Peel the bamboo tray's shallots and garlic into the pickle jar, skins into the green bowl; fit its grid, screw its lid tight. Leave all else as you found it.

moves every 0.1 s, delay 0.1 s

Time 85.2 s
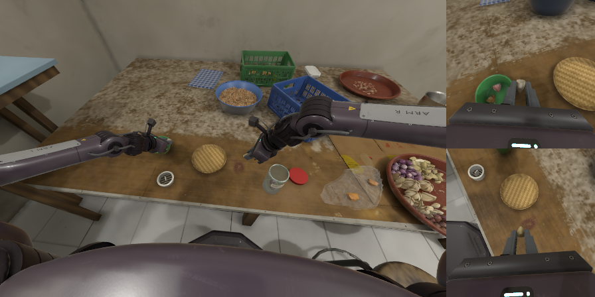C553 R528620336463590524552498586015e613534281 L430641375520570568592511462018e377556272 E505552

R546498481486528491500e505493490 L472499508500478493500
R542502482488528490500 L486500503501488496500
R538504484490527490500 L496499501
R530504487492522492500
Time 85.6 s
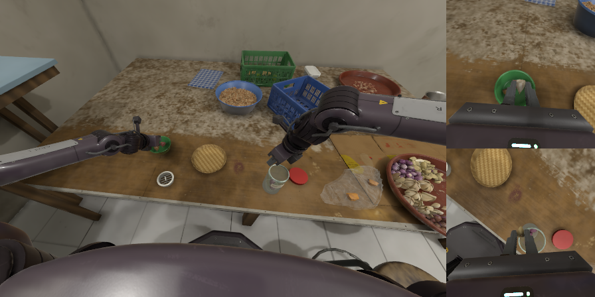C553 R548619328484597516582505557015e617531275 L417642378503569572600500495018e377557272 E505552

R521503490495516494500
R512502495498509496500
hold
hold
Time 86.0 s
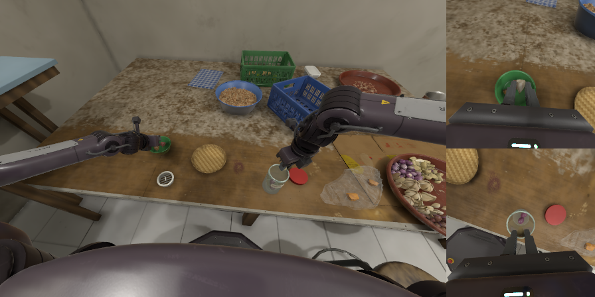C553 R558620324496599510594500534015e617531274 L417642379503569572600500496018e377557272 E505552

hold
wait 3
L501498499
hold
L501499500
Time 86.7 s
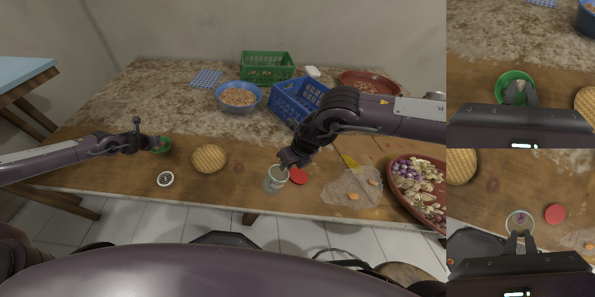C553 R558620324497599510594500534015e617531275 L417641378503569572600500495018e377557272 E505552

hold
hold
R500504499 L500502500
R499510500 L500506501
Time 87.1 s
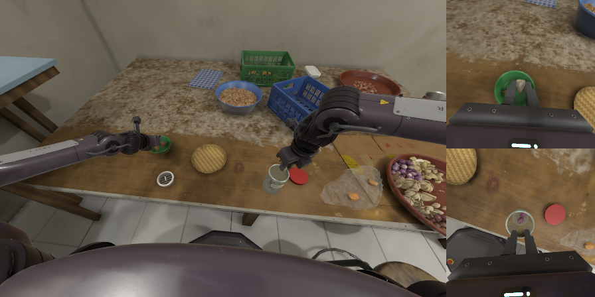C553 R558621324497599510594500534015e617531275 L417642379503569572600500496018e377557272 E505552

R499517501 L501510503
R498522502 L501512504
R499525502 L500514504
R499525502e494508510 L501514504
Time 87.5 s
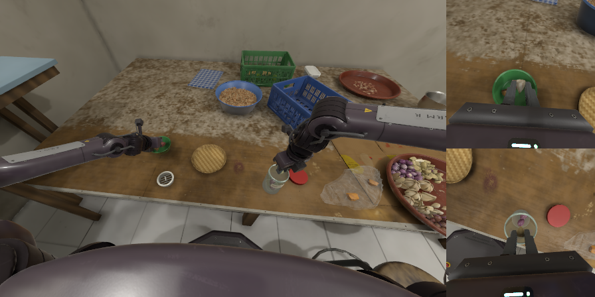C553 R557631325497599510594500534015e616535278 L417647381503569572600500496018e379559275 E505552

R500525502 L501512502
R499525502500499500500 L500509501
R499525502 L500508499
R499524502 L500508499
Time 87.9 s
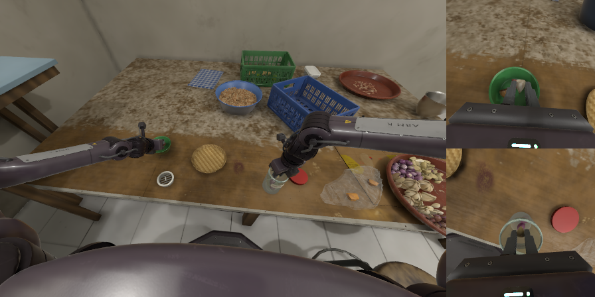C553 R557641326497599510594500534015e614538281 L417652381503569572600500496018e380561277 E505552

R500520501 L501506500
R500513501 L501504500
R500506500
hold
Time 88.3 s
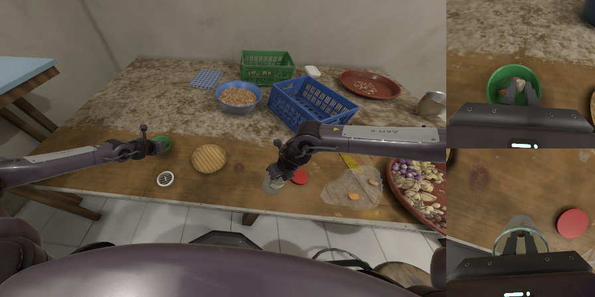C553 R557649327497599510594500534015e612542284 L418655381503569572600500495018e381562278 E505552

hold
L500499499
R500499500500500500510 L500499499499500500512
R500499500500500500506
hold
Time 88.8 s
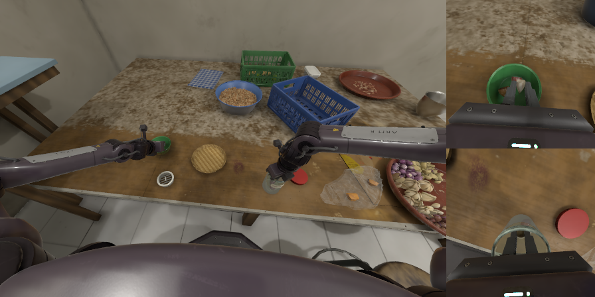C553 R557649327497599510594500534015e612542284 L417655381503570572600500495018e381562279 E505552

R501500499
hold
hold
hold
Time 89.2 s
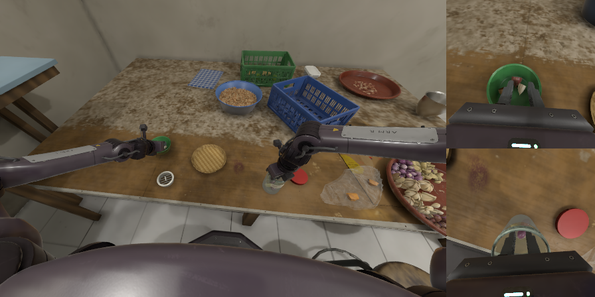C553 R557649327497599510594500534021e613543284 L417655381503570572600500495030e381562279 E505552

hold
hold
hold
R500498499 L500498499
R500491499 L500492498
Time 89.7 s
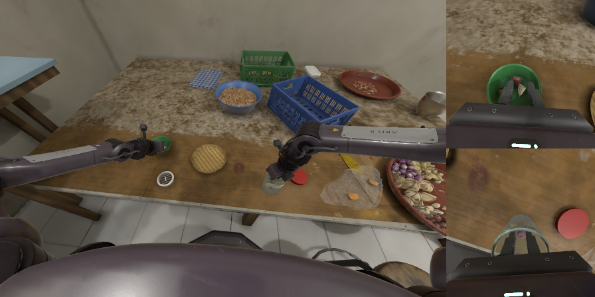C553 R557649327497599510594500534021e613543284 L417655381504570572600500495030e381562279 E505552

R501482498 L500485497
R501472497e504487493 L502479493
R502464496e505482490 L504476486501499500500
R501461496e504482490 L508480473501496500500
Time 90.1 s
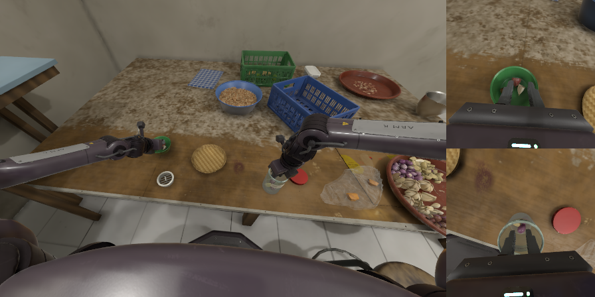C553 R557637325497599510594500534021e615537280 L418647378503569572600500496030e378559273 E505552

R500461497501500501500e507485487 L513485461500492500500
R497457505509495506500e515490475 L516489455500491500500
R492454515517490512500 L517492452501491501500
R487456524524486516500 L517493450501490501500
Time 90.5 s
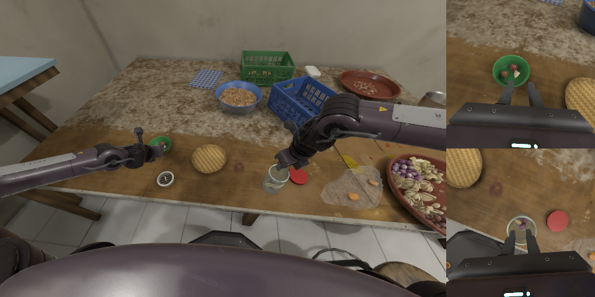C553 R555618328486596523591503542021e622533269 L425642359493569572600500509030e374557265 E505552

R481464532528484518500 L517493450501490500500
R476480541529484519500 L517494452501491500500
R474496545528485518500 L516496454500491500500
R481507536523488514500 L513501463500491500500
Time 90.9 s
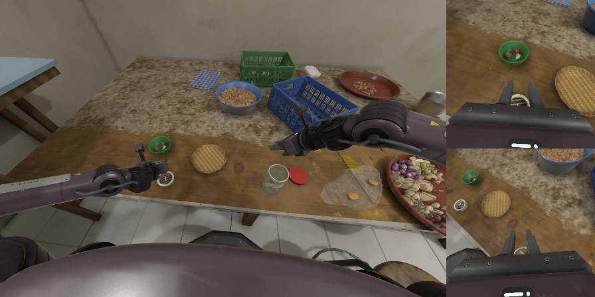C553 R547608343457576549579505562021e628540257 L431639340484568572598500522030e373557261 E505552

R488511524517491510500 L510506472501492500500e505504517
R494508512510495506500 L506513481501492500500e509505530
R497504504504498503500 L501518489501491501500e515508537
R499501500e500498503 L498519493501492501500e515510532
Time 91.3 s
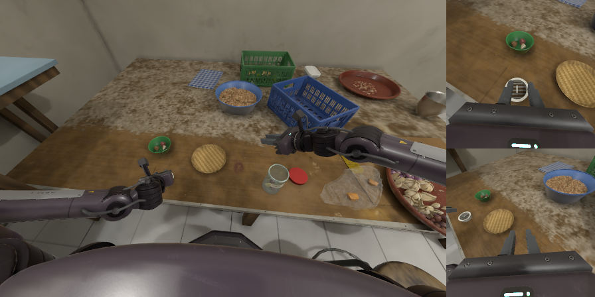C553 R542611352442557558571500571021e629547258 L435645329473568569593500536030e377559271 E505552

L498516498501494500500e511510519
R500500499 L499510500500496500500e504508506
Le500504500
hold
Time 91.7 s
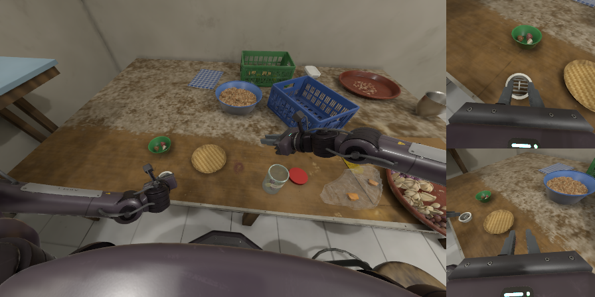C553 R542612352442557558571500571021e629546258 L434650329469567567591500542030e380562276 E505552

hold
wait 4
R499499499 L499500498
hold
L499500498
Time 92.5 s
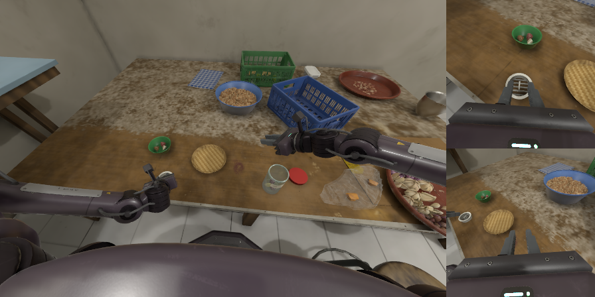C553 R542612352442557558571500571021e629546258 L434650329469567567591500542030e380562276 E505552

hold
hold
L500500499501500500494
hold
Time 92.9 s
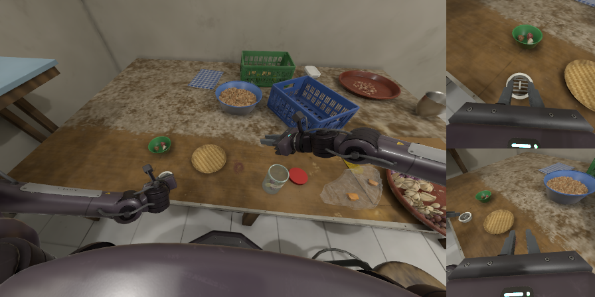C553 R542612352442557558571500571021e629546258 L434650329469567567591500542030e380562276 E505552

L500499499500500500500
L499499498500500500494
hold
L501499499500500500496
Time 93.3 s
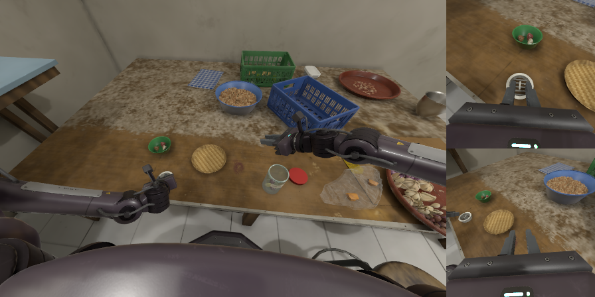C553 R542612352442557558571500571021e629546258 L434650329469567568591500542020e380561277 E505552

L500500499
hold
hold
L500502499
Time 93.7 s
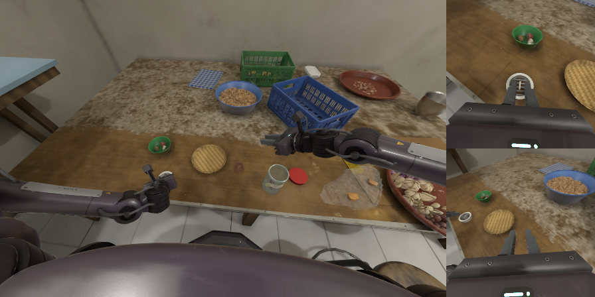C553 R542612352442557558571500571021e629546258 L434650329469567567591500542016e380561277 E505552

L500506499
L499510499
L498514500
L499516501
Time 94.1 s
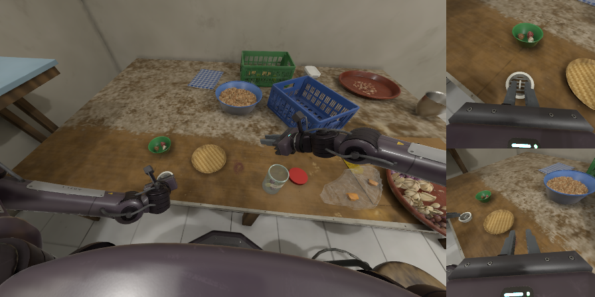C553 R542612352442557558571500571021e629546258 L434652329469567567591500542016e381562279 E505552

L498515502
L498512503
L497509503
L497508504
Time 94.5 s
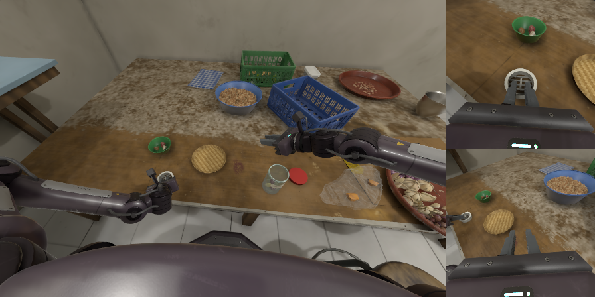C553 R542612352442557558571500571021e629546258 L433660330469567567591500542016e383566281 E505552

L497508505
L497507505
L498505504500501500500
L499502502
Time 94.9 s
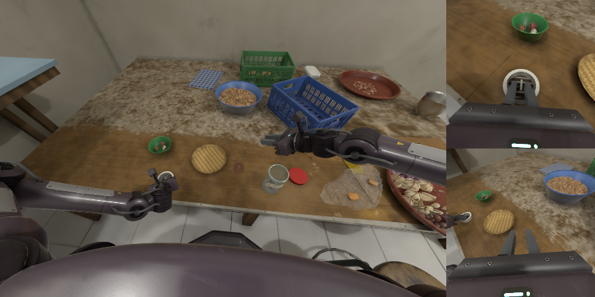C553 R542612352442557558571500571021e629546258 L432663333469567567591500542016e383567281 E505552

hold
hold
R510499498500503500500 L500499499500500500494
R521499496500505500500
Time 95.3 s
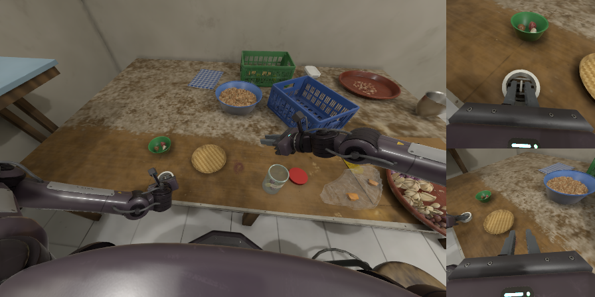C553 R542612352442557558571500571021e629546258 L431663333469567568591500541016e383568280 E505552

R533499494500507500500
R542500493500509500500
R546500492500511500500
R544499492500510500500 L500500499500500500497
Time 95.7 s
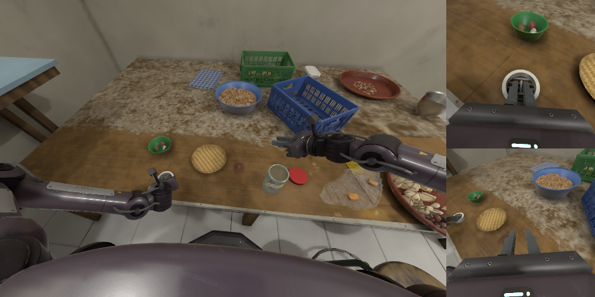C553 R555612350448557564578500563021e632548246 L431663333469567568591500541010e383568280 E505552

R536500494500508500500
R525500496500506500500 L499500499500500500497
R513500498
L500498499
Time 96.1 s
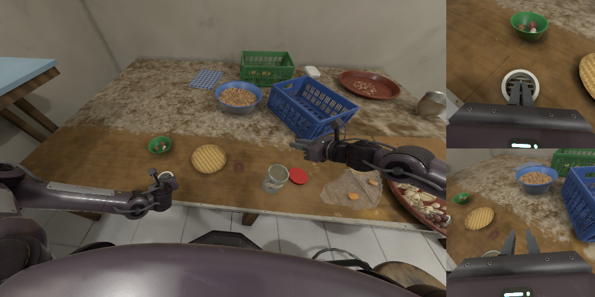C553 R571612348457557570585501552021e633551234 L431663334469567568591500541003e383568280 E505552

L500492499
R500499499 L500484499
L501475499501500500504
L504470500
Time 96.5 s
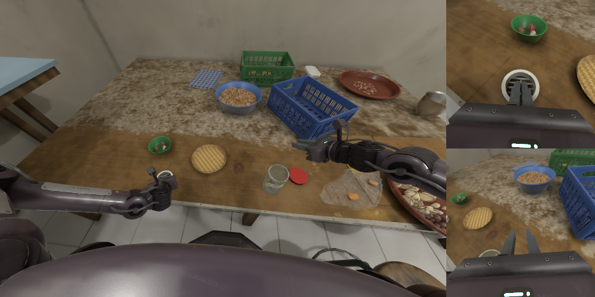C553 R572612347457557570585501552021e633552233 L431660333469567567591500541003e382566278 E505552

L510474499498503500500
L514480498496507500500
L515483498497509500500
L517482500497509499500
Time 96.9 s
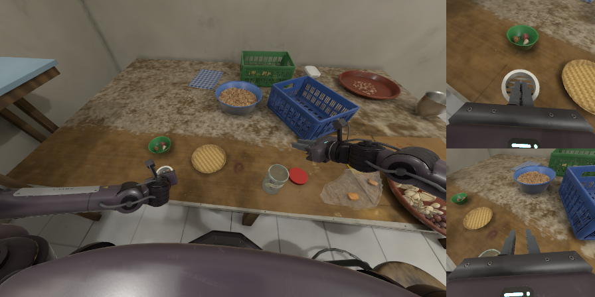C553 R572612347457557570585501552021e633552233 L436649333473569567593502536003e377566269 E505552

L518482500496510499500e502513495
L520481498495511500500e507520504
L524478498495512501500
L526479498495513501500
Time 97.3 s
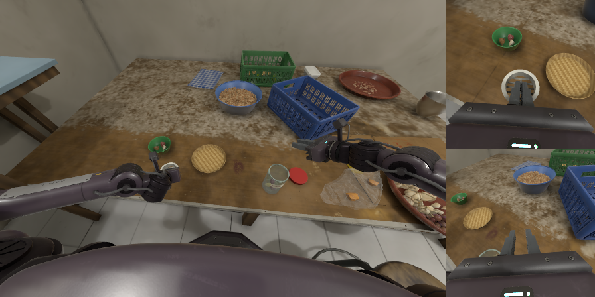C553 R572612347457557570585501552021e633552233 L444641333484573567598502521003e377570267 E505552

L534479499495517500500
L545478498495521500500e521510532
L554482497495523500500e523501540
L557489496496524499500e521492535
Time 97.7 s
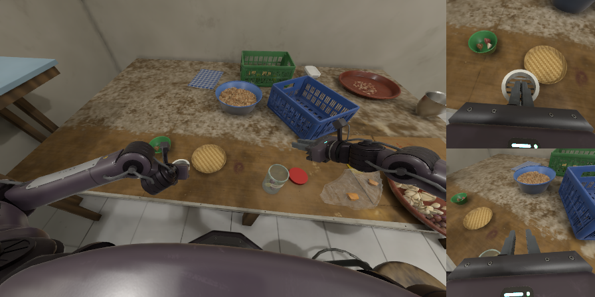C553 R572612348457557570585501552021e633552233 L460632332501578563600503495003e385578277 E505552

L558494496497524498500e520496527
L560497495498524498500e522506522
L561498495499524497500
L560497495500524496500
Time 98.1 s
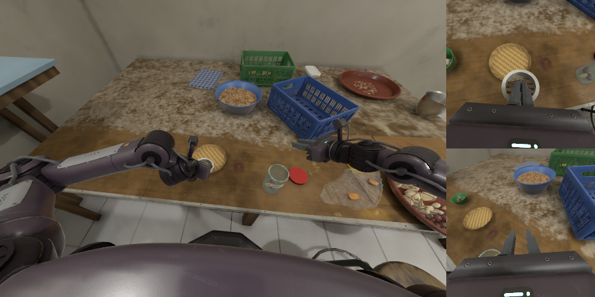C553 R572612347457557570585501552021e633552233 L489629330526581553590500456003e398580292 E505552

L559495495501525496500
L560492495502524496500
L560489495503524495500
L558487495504524494500
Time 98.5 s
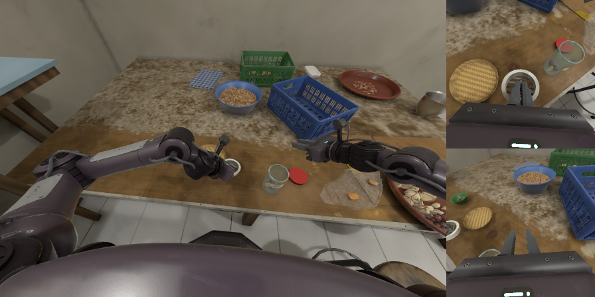C553 R572612347457557570585501552021e633552233 L512627329545579542571497429003e406583298 E505552

L553488495505523493500
L548491495506522492500
L536496497506518493500
L523500498504513495500
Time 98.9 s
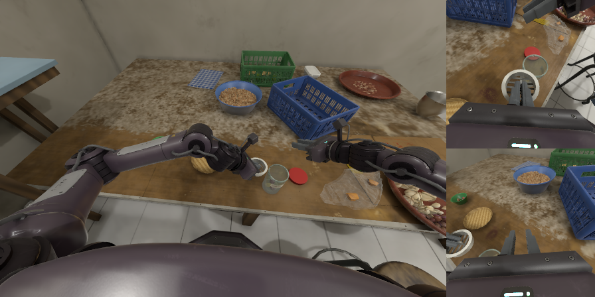C553 R572612347457557570585501552021e633552233 L536622326564571528541498409003e417585303 E505552

L511501499502508497500
L503500500501503498500
hold
hold
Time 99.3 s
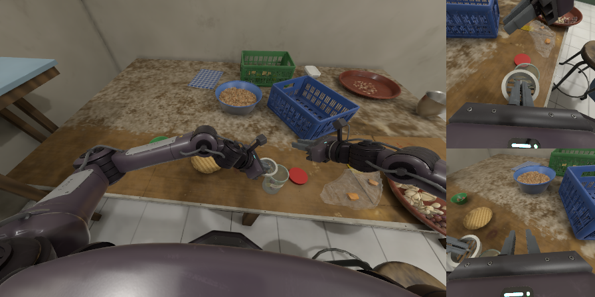C553 R572612347457557570585501552021e633552233 L543623326571567521528500404003e419586303 E505552

hold
hold
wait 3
L504500500
L510501499
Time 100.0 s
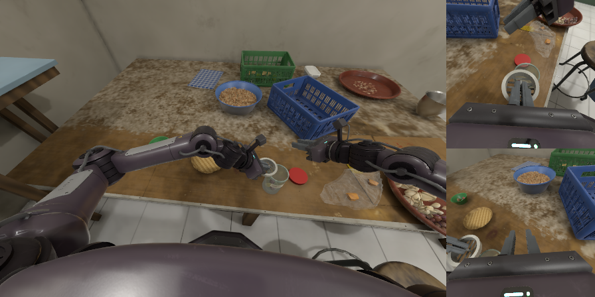C553 R572612347457557570585501552021e633552233 L543623326571567521529500404003e419586303 E505552

L516501499
L521501499
L522502499
L520503498
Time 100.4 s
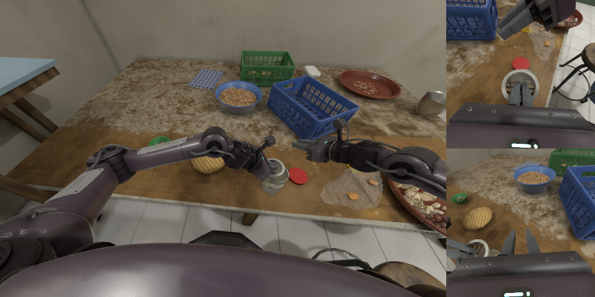C553 R572612347457557570586501552021e633552233 L551624326571567521529500404003e425587305 E505552

L515506498
L509508499
L503510499
L500511499
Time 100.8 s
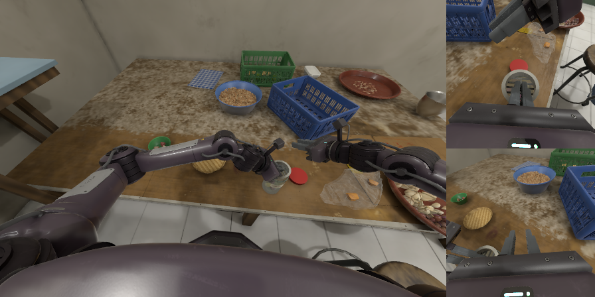C553 R572612347457557570585501552021e633552233 L557628325571567521529500404003e432589305 E505552

L499510500
L499509500
L500508499
L499508499
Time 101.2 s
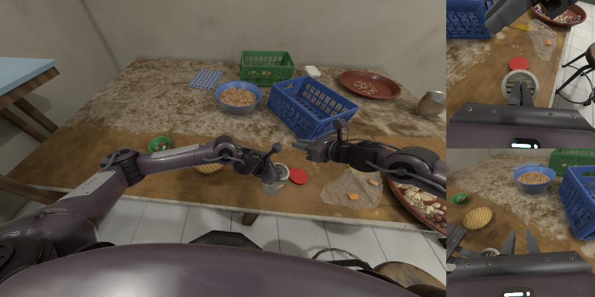C553 R572612347457557570585501552021e633552233 L557632326571567521529500404003e432590305 E505552

L499506499
L499504500
hold
hold
R505510497496496494540 L500501499500500500513
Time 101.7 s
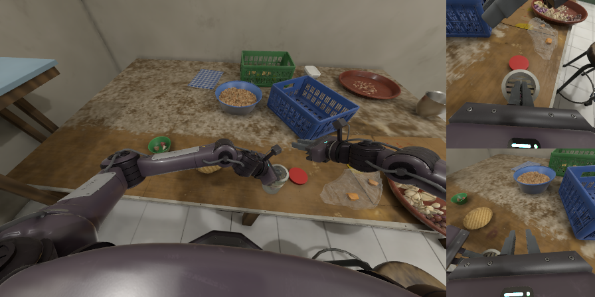C553 R572612347457557570585501552021e633552233 L557634326571567521529500404003e432591304 E505552

R513521494491491488540
R524531491486486483540
R532540487481482478540
R531544486479481476540e493485547
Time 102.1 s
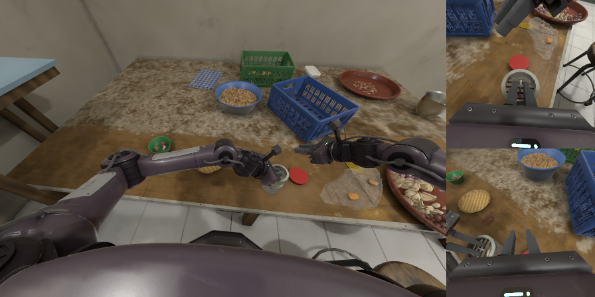C553 R580624344461576552575494566032e632549242 L557634326571567521529500404016e432591304 E505552

R526546488479480475540e487483558 L498498500
R521544490480480475540e478490565 L496493499
R513540491480481476540e473497564 L494486498
R507529493484485480540e471499554 L491479497
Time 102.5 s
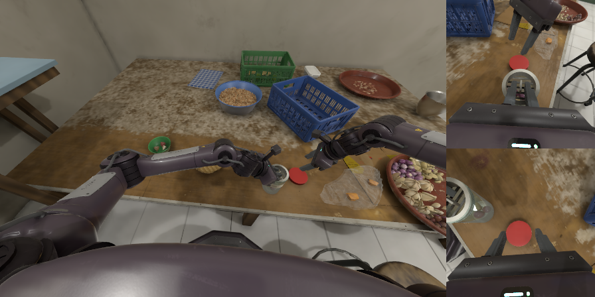C553 R590641340480596520552493585061e627545261 L557633325571567521529500404016e431591304 E505552

R503517496489489486540e474499541 L486474498
R502507498494494492532e485501522 L478476502500498500500
Re494500508 L469479509501497499500
R499500498 L458487516501495498500
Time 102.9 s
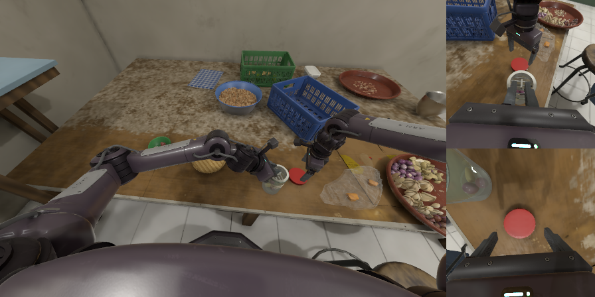C553 R593651338500600500536500593107e617544278 L551624325571566522530500405016e426588304 E505552

L450490522501494498500
L447492524501494498500
L448492525501493497500
L447492525501493497500
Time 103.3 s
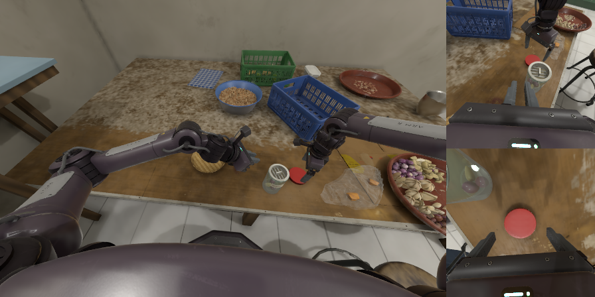C553 R593650338500600500536500593110e617543278 L527618336571564531539501408016e402582295 E505552

L447492524501493498500
L447492524501493498500
L447493525501493498500
L447492525501494497500
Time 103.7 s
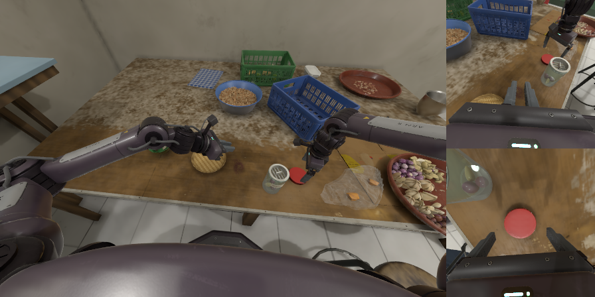C553 R593650338500600500536500593110e617543278 L506615345569561538548500412016e390576286 E505552

L449493524501494497500
L458494519501494498500e485483481
L471495513501496499500
L485497507
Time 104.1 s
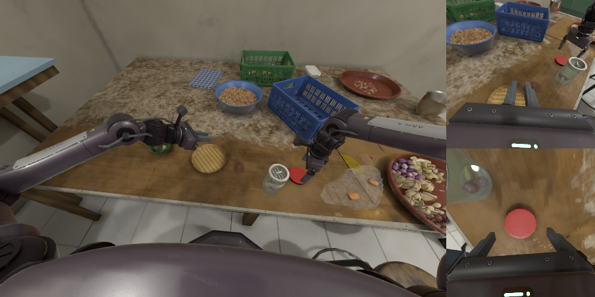C553 R593650338500600500536500593110e617543278 L485612355568558545556499417016e381569275 E505552

hold
hold
hold
hold
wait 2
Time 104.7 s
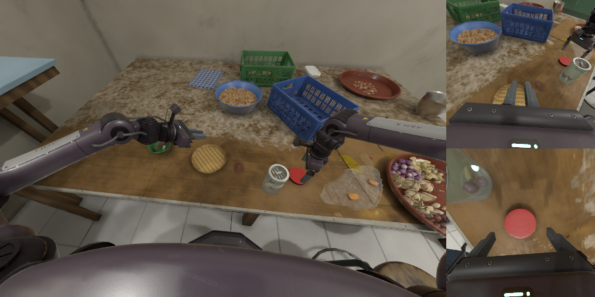C553 R593651338500600500536500593110e617544278 L481612357567558547557500418016e379568273 E505552

hold
L501500499
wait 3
R500504500
R499509500
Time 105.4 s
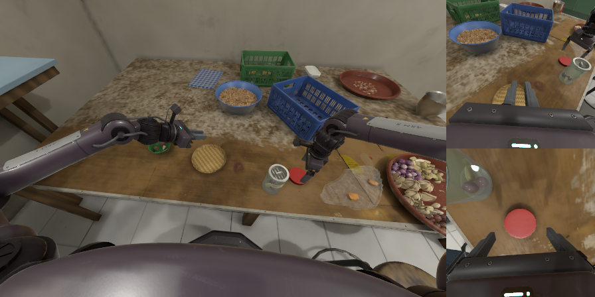C553 R593651338500600500536500593110e617544279 L481612357567557547557500418016e380568273 E505552

R499514499
R499517499
R499518499
R499516500
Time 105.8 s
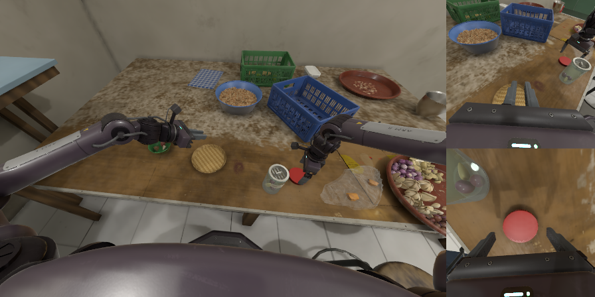C553 R593658338500600500536500593110e616547281 L481612357567558547557500418016e380568273 E505552

R499514500
R499513499
R500510499
R501507500
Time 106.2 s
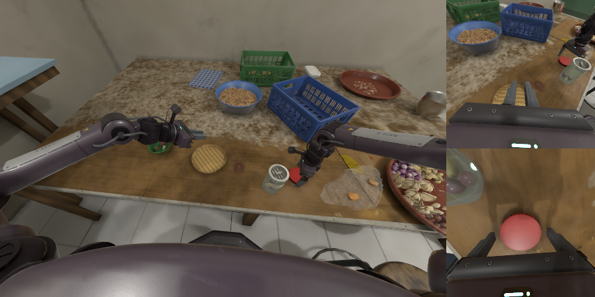C553 R592664338500600500536500593110e615550282 L481612357567558547557500418016e380568273 E505552

hold
R499500499
hold
hold
